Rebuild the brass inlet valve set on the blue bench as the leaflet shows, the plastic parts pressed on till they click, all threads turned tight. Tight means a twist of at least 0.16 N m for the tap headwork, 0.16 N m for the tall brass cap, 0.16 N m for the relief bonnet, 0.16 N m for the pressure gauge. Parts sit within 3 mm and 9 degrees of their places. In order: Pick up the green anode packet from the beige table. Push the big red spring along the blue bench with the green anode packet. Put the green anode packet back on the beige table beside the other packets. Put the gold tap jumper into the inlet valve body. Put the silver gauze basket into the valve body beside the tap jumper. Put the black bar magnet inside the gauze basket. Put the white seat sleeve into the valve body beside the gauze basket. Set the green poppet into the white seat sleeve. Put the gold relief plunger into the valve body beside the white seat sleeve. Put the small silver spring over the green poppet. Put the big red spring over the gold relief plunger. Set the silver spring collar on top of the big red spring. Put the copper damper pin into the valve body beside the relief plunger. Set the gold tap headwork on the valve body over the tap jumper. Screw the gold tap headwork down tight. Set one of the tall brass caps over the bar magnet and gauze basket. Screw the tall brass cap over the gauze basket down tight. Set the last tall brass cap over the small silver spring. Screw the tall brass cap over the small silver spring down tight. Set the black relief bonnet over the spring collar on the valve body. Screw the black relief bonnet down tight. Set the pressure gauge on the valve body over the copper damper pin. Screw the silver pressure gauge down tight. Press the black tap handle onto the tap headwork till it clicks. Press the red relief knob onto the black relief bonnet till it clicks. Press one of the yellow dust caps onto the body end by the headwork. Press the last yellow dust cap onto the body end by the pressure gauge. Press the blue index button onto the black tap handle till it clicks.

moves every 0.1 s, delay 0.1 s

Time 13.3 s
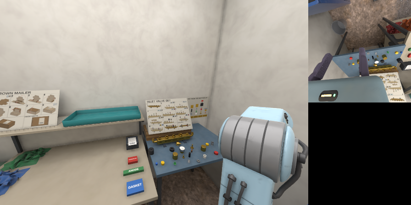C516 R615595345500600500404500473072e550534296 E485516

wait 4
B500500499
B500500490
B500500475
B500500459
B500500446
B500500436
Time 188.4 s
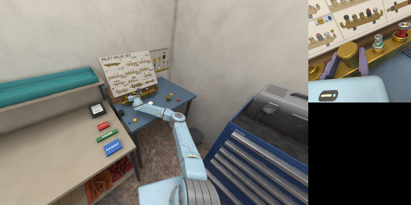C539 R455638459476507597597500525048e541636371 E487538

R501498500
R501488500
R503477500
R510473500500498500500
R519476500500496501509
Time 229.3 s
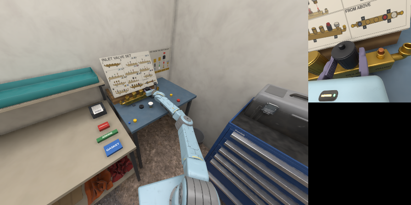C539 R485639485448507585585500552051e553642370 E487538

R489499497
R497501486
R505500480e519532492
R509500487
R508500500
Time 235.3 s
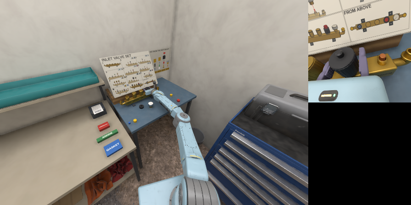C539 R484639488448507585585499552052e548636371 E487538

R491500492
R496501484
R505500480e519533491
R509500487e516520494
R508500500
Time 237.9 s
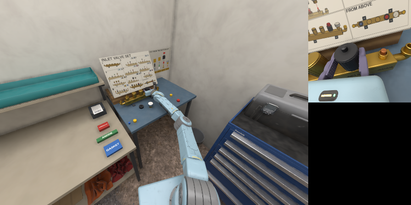C539 R484639484449508585586500552050e551643370 E487538

R496499498501494500500
R491500497501493500500
R489501497500494500500
R493501498500495500500
R499499500
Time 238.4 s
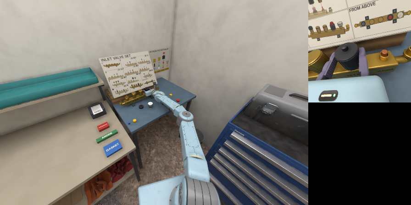C539 R483639484442507581581500558053e553631371 E487538

R499500501500497500500
R498500500500496500500
R498499499500496500500
R499498499500495500500
R499498500501494500500
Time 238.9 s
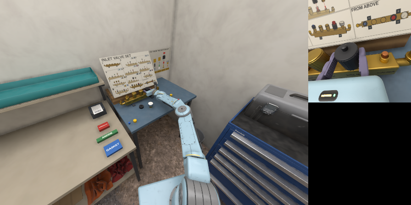C539 R483639484437507577578500563053e550620372 E487538

R498498499500494500500
R497499498
R497499498500499500500
hold
hold
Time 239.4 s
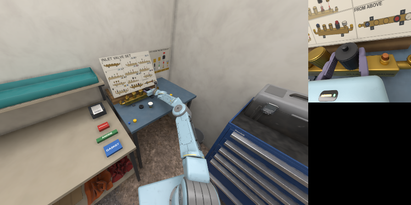C539 R483639484432507573573500568053e546617372 E487538

R498499498500499500460
R498499498500499500460
R497499498500500500460
R497499498500500500490
R498499498500499500490
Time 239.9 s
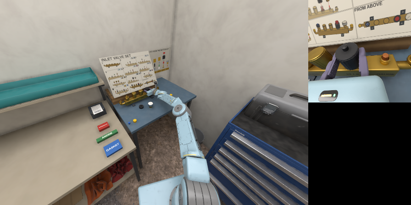C539 R483639484432507573573500568046e546617372 E487538

R498499498500499500490
hold
hold
Re498496500
hold
Re495494501
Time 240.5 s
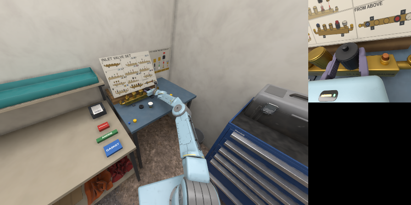C539 R483639484432507573573500569046e546617372 E487538

Re493492500
Re493492500
Re492492500
Re493493500
R497499498e493494499
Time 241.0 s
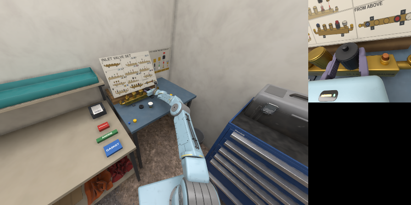C539 R483639484432507573573500569046e542613371 E487538

R498499499501501500500e494494499
R499499499501505501500e500491498
R500499498501508500500
R500498498500509500500
R500499497500508500500e509493499
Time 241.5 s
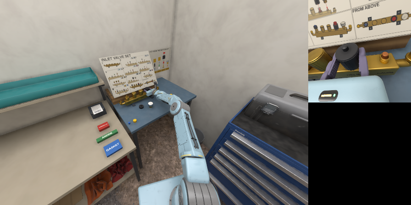C539 R483639484437506578578500563046e541610371 E487538

R499499497500505500500
R499499498
hold
hold
R499498498500504500500
R500499497500508500500e499490499
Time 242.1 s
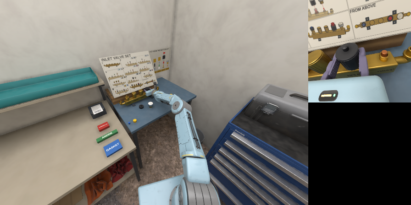C539 R483639483442506581581500558045e544608371 E487538

R499499497500510500500
R500499497500510500500
R499499498500508500500
R499499498
hold
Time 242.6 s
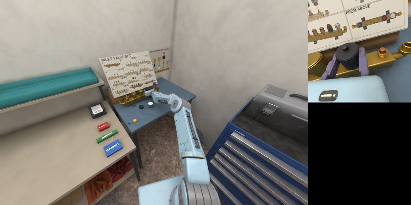C539 R484639483452506588588500548045e541604370 E487538

hold
R499499498500506500500
R499499497500511500500
R499499497500510500500
R499499497500507500500
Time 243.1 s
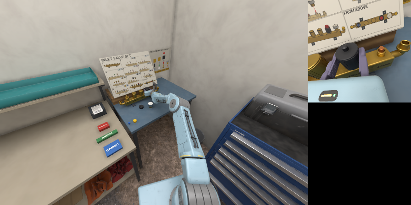C539 R485639483459507591591500541046e538601369 E487538

R499499497500505500500
R497503497499505500500
R496509497498505500500e471493495
R496509497499504499500e457490491
R498503498500504499510e456490490
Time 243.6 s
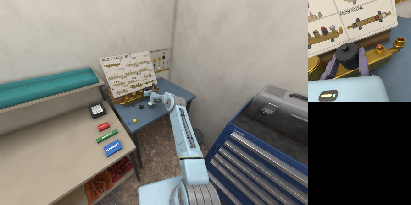C539 R485639483467507594594501533046e530597368 E487538

R498499498500503499508e468493492
Re484496495
hold
R497498499500500500503
R498499499
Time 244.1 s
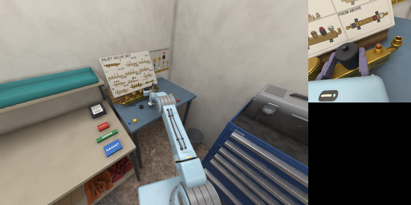C539 R486639482470507595596500530054e518594365 E487538

R499499499
R499498499e488499497
R499493500e472498491
R498487500e473496491
R498484500
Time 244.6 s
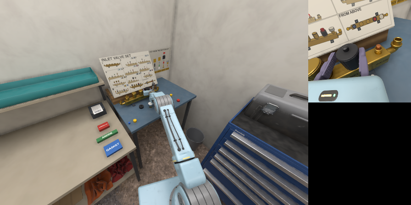C539 R486638482470507595595500530057e513594364 E487538

R498479499
R499470499e497483493
R501470492500501500500e495476489
R507488478497502499500
R511506465496502499508
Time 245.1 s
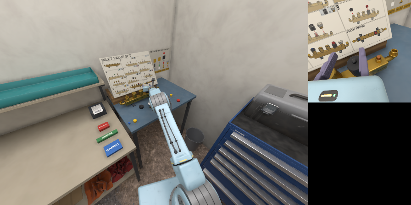C539 R485625481471506595596500529057e509586360 E487538

R512517458496501499500
R512524455495502498500
R513526454495502498500
R512526455495502499500
R513527455495502499500
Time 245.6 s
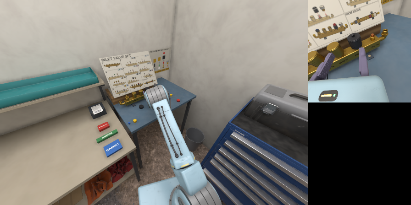C539 R492633459474515595596500527065e505571350 E487538

R511525459495502499500
R508522471496501499500
R506518484498501499500
R503510494
R500503498
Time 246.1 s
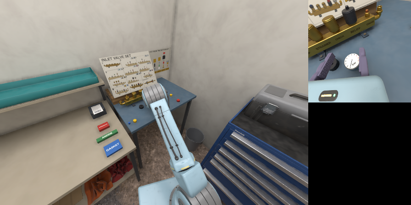C539 R497645441476522595597500524065e502567346 E487538

hold
hold
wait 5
R500501500
R499501500
hold
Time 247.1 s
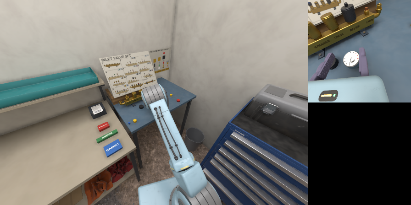C539 R498646440477522595597500524065e502568346 E487538

hold
hold
R499508500500500500493
R498515501
R498519501
R500518500500500500494
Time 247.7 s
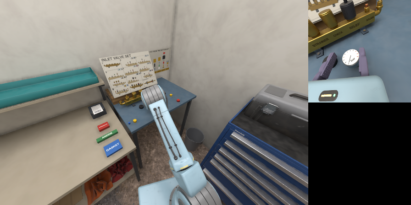C539 R497649440477522595597500524058e501570348 E487538

R499511500
hold
R499500499
R500500499500500500460
R500500500500500500460
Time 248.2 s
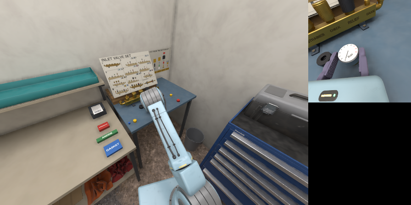C539 R496654440477522595597500524052e499574349 E487538

R500500500500500500460
R500500500500500500490
R500498500500500500490
R500487501500500500490
R500475503
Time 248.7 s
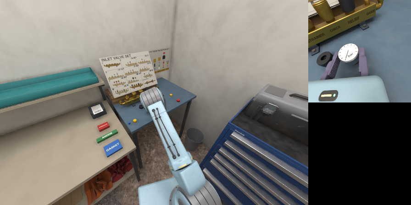C539 R496654440477522595597500524046e499574349 E487538

R501468516500497500500
R502467530500494500500
R504469541500493500500
R503470545500492501500
R503473546500492501500
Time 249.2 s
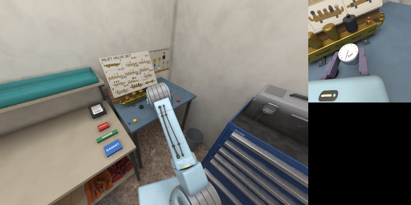C539 R497638452470522593595499530046e508568349 E487538

R504473546500492500500
R503473544500491500500
R504474543500492500500
R504478537500493500500
R504482530500494501500e515528516
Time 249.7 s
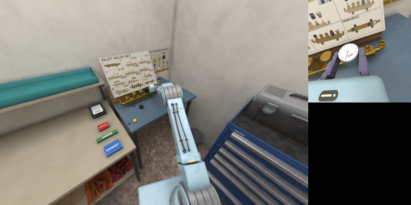C539 R498624476457522588590500544046e525576359 E487538

R503484526500495501500
R501489524500496500500
R503504521500497500500
R502517517500497500500
R501525513
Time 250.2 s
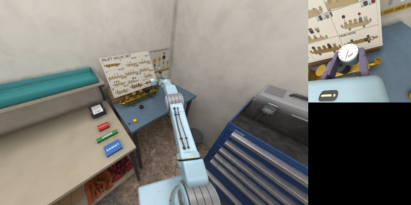C539 R499618490450523583586500552046e530594367 E487538

R500527507501499500500
R500524502
R500513500
hold
hold
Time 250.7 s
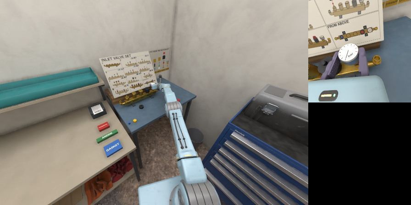C539 R499630494448522583585499553046e532610371 E487538

hold
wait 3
R501504500500500501500
R502509500
R502512500499500501500
R502510500500501501500
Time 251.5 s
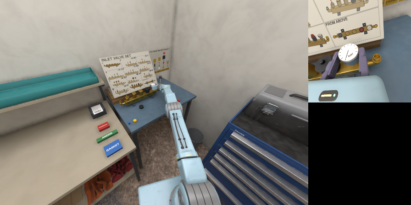C539 R500633494448522583585500553046e532611371 E487538

R503505500501507500500
R502502498500513501500
R501502498499511500500
hold
hold
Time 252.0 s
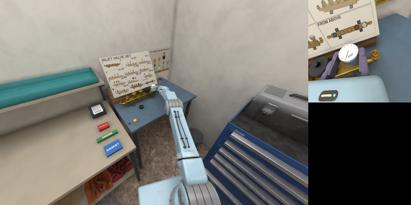C539 R500635494460521589591500541046e531604370 E487538

hold
R501502500499500500510
R502502500499500500505
R502502499503500501500
R501501498507500503500
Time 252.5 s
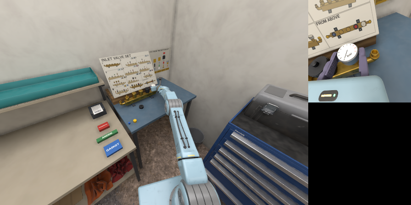C539 R501635494460521589591500541051e531604370 E487538

R501501498509500504500
R501501498509500503497
R503501499506500502500
R505501502
R502500509
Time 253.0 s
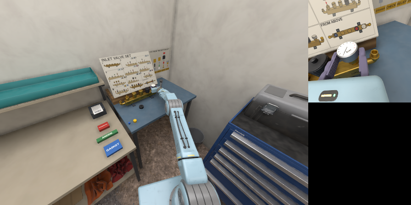C539 R502636493459507591591500541049e532605370 E487538

R497500514
R493500509
R490500499
R494500491
R499500486
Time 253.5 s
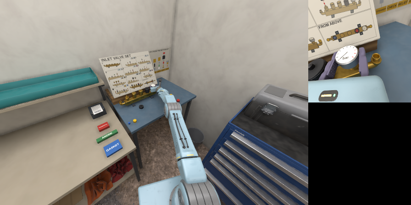C539 R499636495459507591591500541048e530611371 E487538

R505500490
R508500500
R504500509
R498501514
R493501509
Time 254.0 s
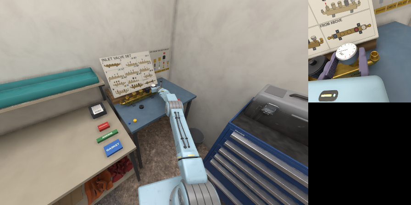C539 R501636495458507591591500542050e532607371 E487538

R490500499
R494499490
R499499486
R504499491
R507499500
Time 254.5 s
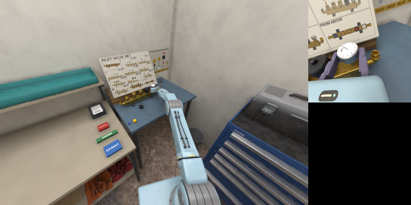C539 R501636493459507591591500541048e531605370 E487538

R504500509
R499500514
R493500508
R490500499
R493500491
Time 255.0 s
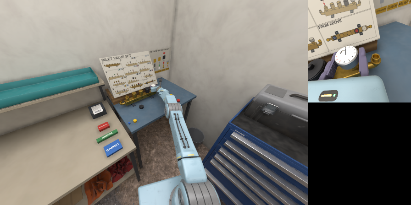C539 R500636496459507591591500541048e532612371 E487538

R499501486
R505500490
R508500500
R504500509
R498501514
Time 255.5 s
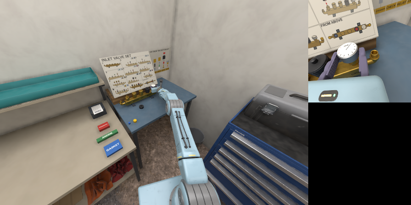C539 R502636493459507591591500541050e533605370 E487538

R493501508
R490501499
R494499491
R499499487
R504499490
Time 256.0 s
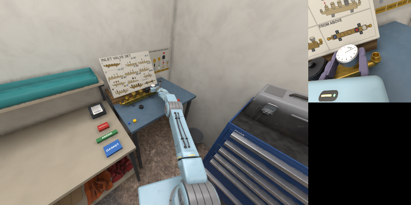C539 R500636494459507591591500541048e531609371 E487538

R508499500
R504500509
R499501514
R493501508
R490500499
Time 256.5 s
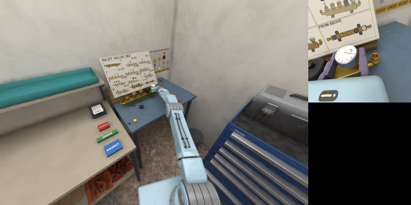C539 R500636496458507591591500542050e533611371 E487538

R494499491
R499500486501500500500
R505500490
R508500500
R504500510
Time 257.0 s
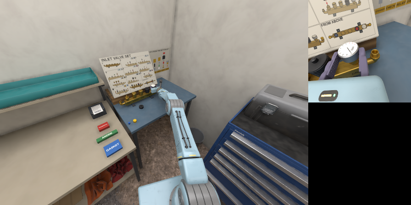C539 R501636493459506591591500541048e533604370 E487538

R499500514
R493500508
R490500499
R494500491
R499500486
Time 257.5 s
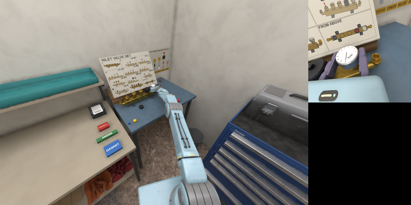C539 R499636495459506591591500541048e532612371 E487538

R505500490
R507500500
R504500509
R499500514
R493501509
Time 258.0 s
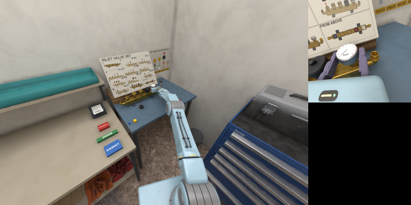C539 R501636495459506591591500541050e534608371 E487538

R490500500
R491500496
hold
hold
R497500491
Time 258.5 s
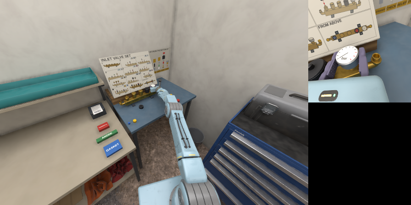C539 R499636496460506591592500540048e532611371 E487538

R500499486
R505499490
R507499501
R503500510
R498501514
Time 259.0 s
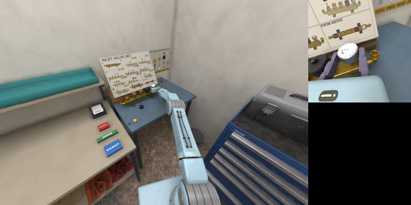C539 R502635494459506591591500541050e534605371 E487538

R492501507
R490500498
R494499490
R499499486
R505499491
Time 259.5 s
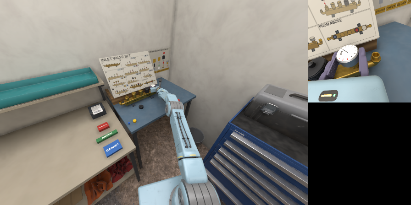C539 R500636494460506591591500540048e533609371 E487538

R508499501
R504500510
R498501513
R492501507
R490500499
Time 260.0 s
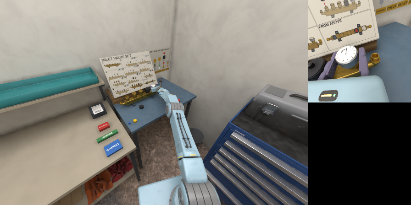C539 R500636496459506591591500541049e534611371 E487538

R494500490
R499500486
R505500491
R508500501
R504500510
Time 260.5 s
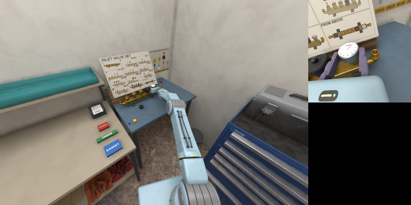C539 R501636493459506591591500541048e535605370 E487538

R498500514
R492500508
R490500498
R495499490
R499500486e507473495
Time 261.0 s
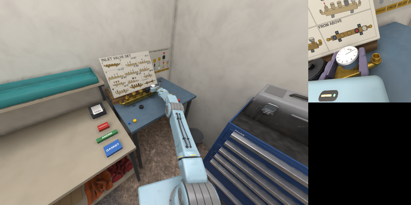C539 R499636495459506591591500541048e533612371 E487538

R505500491
R507500500
R504500510
R499500514
R492500508
